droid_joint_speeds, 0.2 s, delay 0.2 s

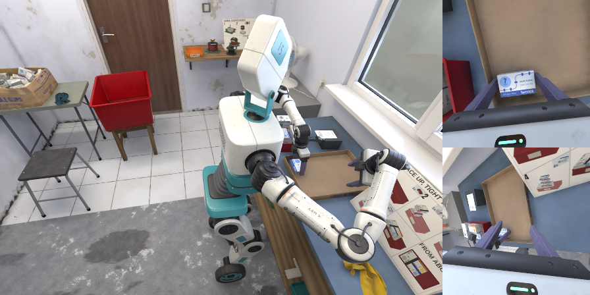R joints 79 58 -59 108 -77 84 72, 466 -177 225, 15 48 -86, -34 -80 -50, 78. L joints 81 29 -97 118 -112 84 88, 387 74 21, 16 0 -99, -6 -100 0, 102. Torso joints 337. Base. Camera -185 -707 955, 12 72 -68, 99 -15 1

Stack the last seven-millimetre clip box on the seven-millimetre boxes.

[0.00, 0.00, 0.00, 0.00, 0.00, 0.00, 0.00, 0.39, 0.00, 0.00, 0.00, 0.00, 0.00, 0.00, 0.00, 0.35, 0.000, 0.000, 0.000, 0.00]
